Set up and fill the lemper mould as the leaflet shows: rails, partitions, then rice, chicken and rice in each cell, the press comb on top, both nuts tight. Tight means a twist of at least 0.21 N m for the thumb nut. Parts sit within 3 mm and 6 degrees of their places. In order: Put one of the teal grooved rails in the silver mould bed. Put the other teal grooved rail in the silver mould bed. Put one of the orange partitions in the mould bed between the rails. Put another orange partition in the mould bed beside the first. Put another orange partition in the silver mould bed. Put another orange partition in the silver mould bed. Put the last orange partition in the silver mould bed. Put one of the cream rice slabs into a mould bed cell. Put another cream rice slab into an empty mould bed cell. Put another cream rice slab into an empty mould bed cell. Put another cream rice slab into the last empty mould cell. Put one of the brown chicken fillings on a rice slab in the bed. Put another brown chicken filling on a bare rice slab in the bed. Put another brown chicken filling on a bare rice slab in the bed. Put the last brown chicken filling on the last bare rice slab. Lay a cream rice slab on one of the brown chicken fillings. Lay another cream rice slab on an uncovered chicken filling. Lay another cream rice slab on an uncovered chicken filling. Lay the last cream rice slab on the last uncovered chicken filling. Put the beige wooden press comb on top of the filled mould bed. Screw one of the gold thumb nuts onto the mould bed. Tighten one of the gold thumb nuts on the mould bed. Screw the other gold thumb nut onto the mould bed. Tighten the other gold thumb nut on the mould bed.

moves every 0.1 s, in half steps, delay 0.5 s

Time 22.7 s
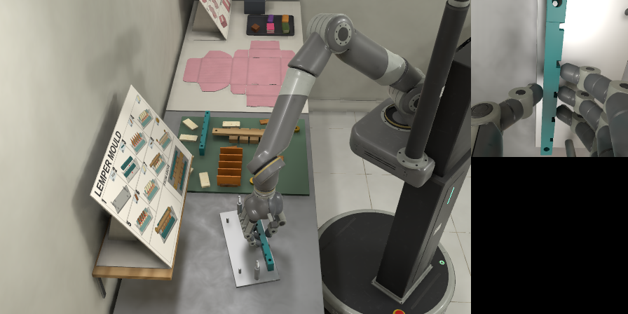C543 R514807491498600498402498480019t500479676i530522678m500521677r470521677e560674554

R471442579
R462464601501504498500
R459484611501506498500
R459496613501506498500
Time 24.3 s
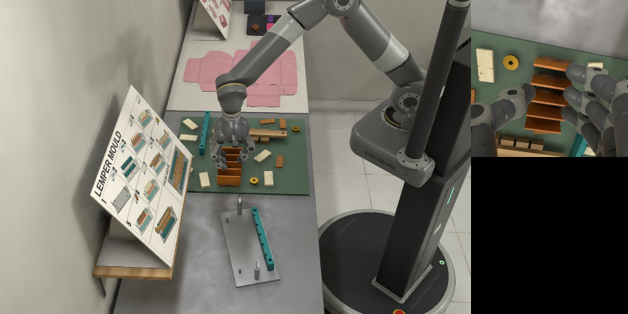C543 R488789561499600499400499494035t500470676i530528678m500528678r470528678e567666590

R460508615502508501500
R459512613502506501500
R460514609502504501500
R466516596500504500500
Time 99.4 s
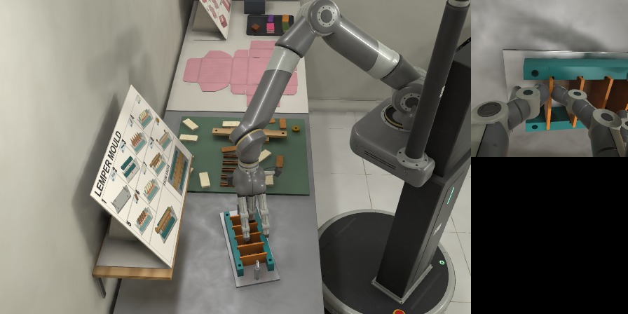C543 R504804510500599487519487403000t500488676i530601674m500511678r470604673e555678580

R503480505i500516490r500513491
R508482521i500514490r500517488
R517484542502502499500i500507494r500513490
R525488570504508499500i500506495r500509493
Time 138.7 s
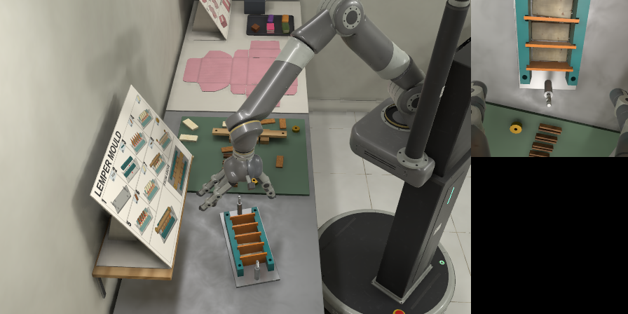C543 R499788511497600500402497481152t500409676i530625657m500588678r470624658e566665562

R483496620t500507500m500488500
R483498628t500507499m500488500
R483500628t500507499m500488500
R484502627t500508499m500488500
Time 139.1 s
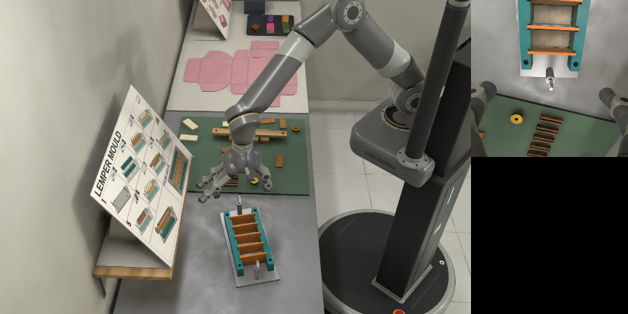C543 R497787525497600500402497481124t500423676i530625657m500570678r470624658e568663567

R484508627t500509500m500488499
R483514628t500509500m500488494
R484526625t500510500m500488488
R483538620t500510500m500488484
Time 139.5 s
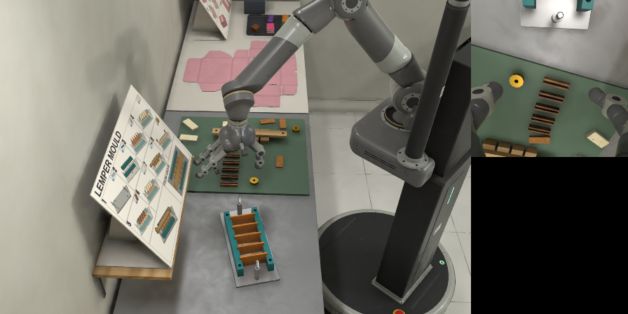C543 R494786550497600499402497481104t500430676i530625657m500558678r470624658e571661580

R485548606t500510500m500496493e480534555
R488554582t500510499m500497494
R493550552t500512492
R497540524t500512488
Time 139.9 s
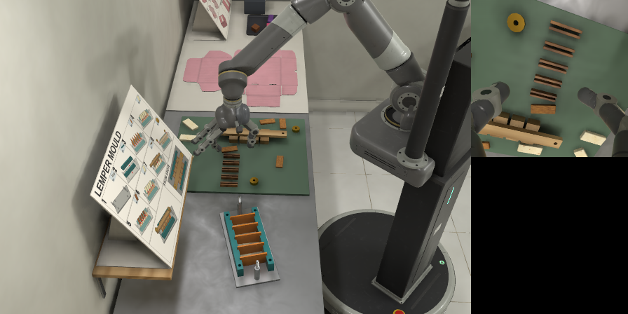C543 R490789577497600499402497481079t500439676i530625657m500542672r470624658e571663591

R500526508502500501500t500511484
R501512502t500507496i500498502m500497499r500500499
Rt500499501i500500499m500501500r500501499
Rt500500498m500501500
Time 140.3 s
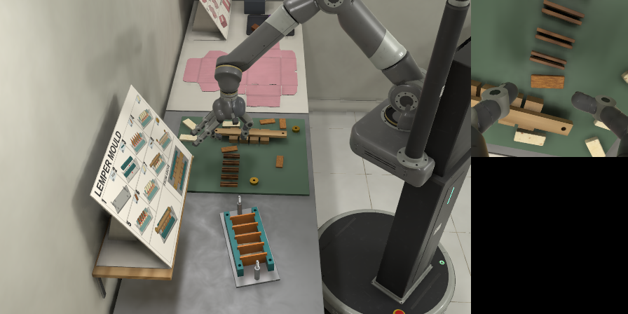C543 R488801596498600499402498481061t500451674i530625657m500535662r470624658e567670601

Rt500500499i500499500m500499500
R500508500i500504496m500499500
R500524500t500499502i500505496m500500502
R500536500t500498501m500503504
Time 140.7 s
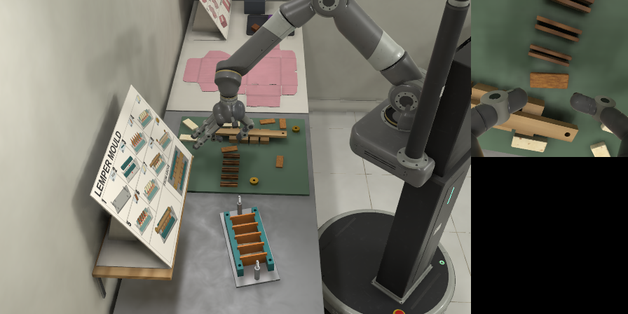C543 R488804597498600500402498481049t500461664i530623658m500534661r470621660e565672602

R500540500i500505496m500504504r500503497
R498534499500502500500i500501499
R500526500
R500516500
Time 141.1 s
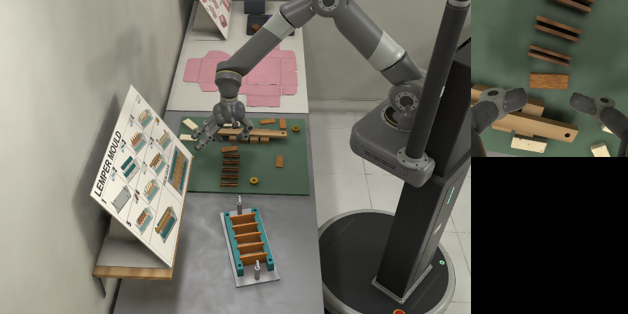C543 R488806597498600500402498481049t500462662i530621660m500534661r470623659e564673602

Ri500502498
hold
hold
hold
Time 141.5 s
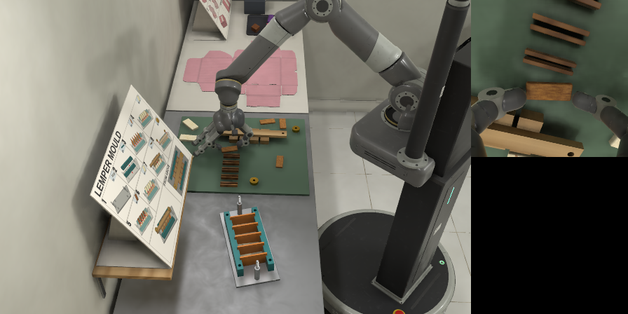C543 R487814597498600500402498482054t500460663i530623658m500538665r470623659e561677603

Rt500500499i500502498m500495495r500502498
hold
Rm500499499
Rt500504499i500501499m500499502r500502498
Rt500505499i500498501m500497502r500499501
Rt500505499i500497502m500496500r500498502
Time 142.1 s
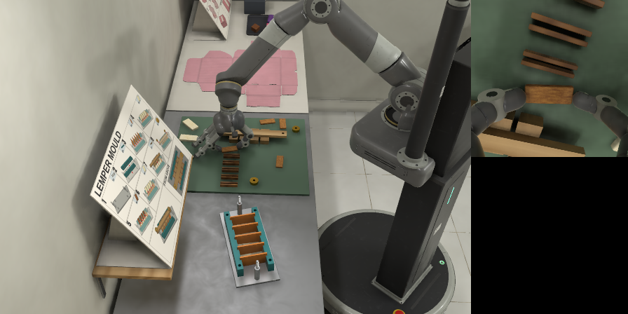C543 R488815597498600500402498482054t500460663i530623659m500537664r470622659e560678603

R502500501t500503499i500498502m500496499r500497502
R502498501m500496498
R500496500i500502498r500498501
R500492500t500502499i500501499m500495498r500495504
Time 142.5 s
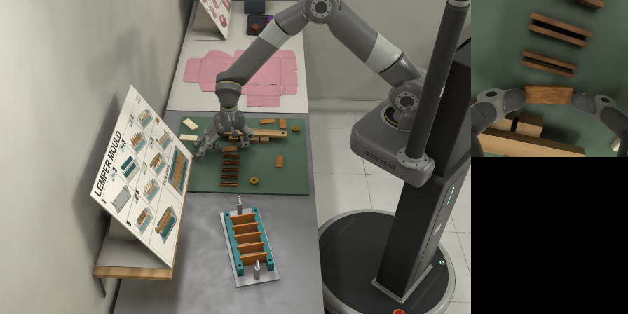C543 R488814597498600500402498482050t500462661i530619662m500535663r470620661e561678603

R500486500t500503499m500495498r500493505
R500478500t500504498i500501500m500494497r500492505
R500464494t500505498i500500499m500493497r500494504
R501448482t500506498i500499501r500494504
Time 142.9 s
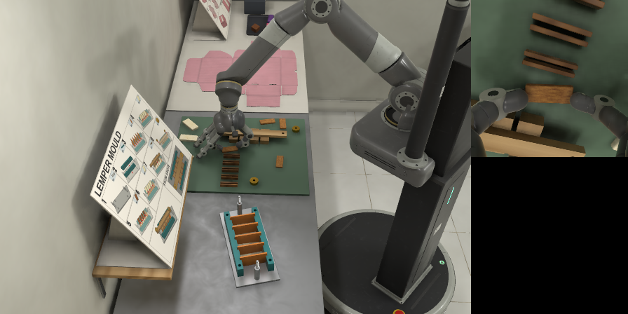C543 R488814597498600500402498482048t500463661i530617664m500534663r470617663e561677603

R507438456i500495503m500492497r500493504
R512436422t500507497i500492505m500491496r500493504
R516444394i500496503m500490496r500494503
R516454382i500501499r500493503
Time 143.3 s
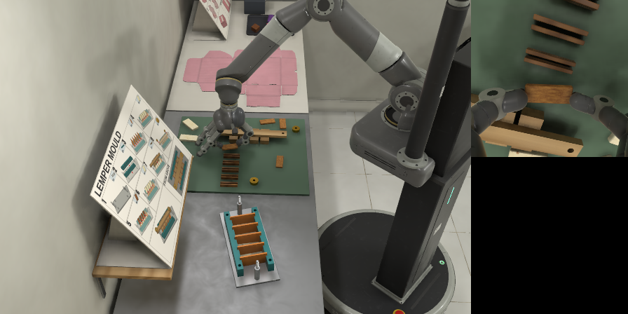C543 R488809597498600500402498482048t500463660i530614666m500534662r470609668e563674602

R517466378
R518474376r500495502
R520482375i500497502r500497502
R520488375i500495503
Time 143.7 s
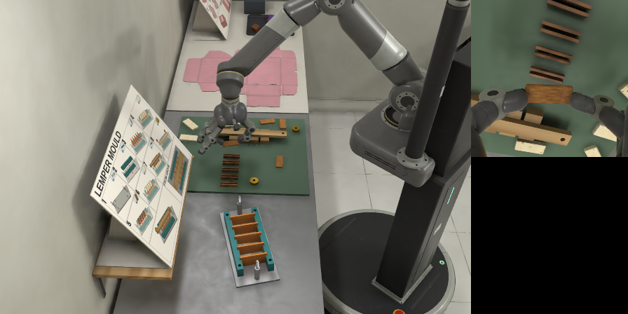C543 R490796581497600500402497482048t500463660i530604673m500534662r470602673e568666593

R518494374498498499500
R518498374
R518502374
R519504372i500498501r500499500
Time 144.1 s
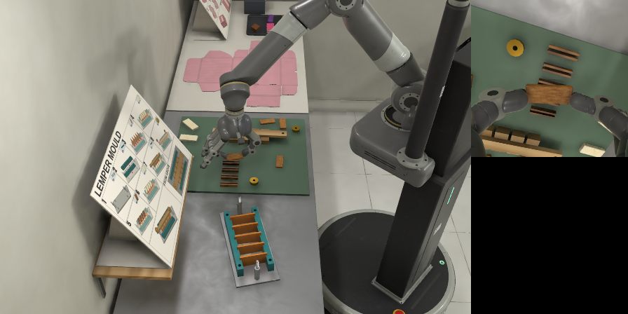C543 R494790554498600500402498482048t500463660i530608670m500534662r470596675e570662581

R519506372
R518510374e482526441
R518514374e481532438
R520520377i500498501e482538432
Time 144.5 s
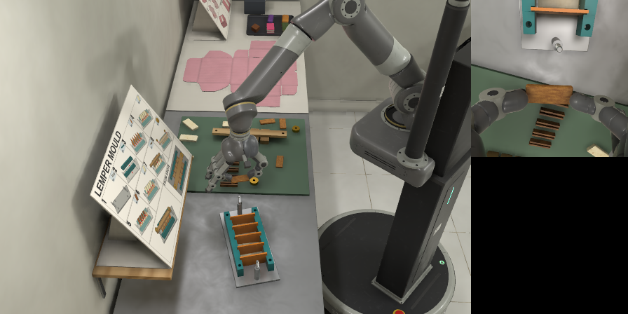C543 R498789526498600500402498482048t500463660i530603673m500534662r470595676e568663568

R519524387e486538433
R515528406e488538442
R509528434e490532457
R506528460e491524472
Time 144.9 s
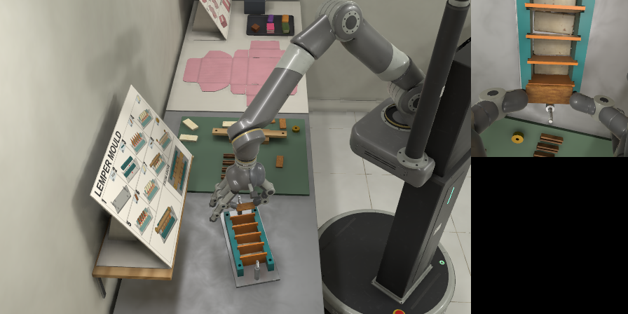C543 R502792494498600500402498482048t500463660i530601674m500534662r470594676e564669554

R503520482e494514486
R501510496e497506497
Re499500502
hold
